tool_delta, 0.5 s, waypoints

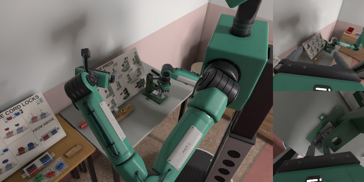R 175 1038 1085, -11 99 -2, -24 0 97, 24. L -135 512 671, 13 40 91, 98 10 -19, 110. Base. Camera 1081, 0 68 74, 100 -1 0

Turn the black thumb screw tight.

R498498501502499501515 L500500500500500500500 B500500500
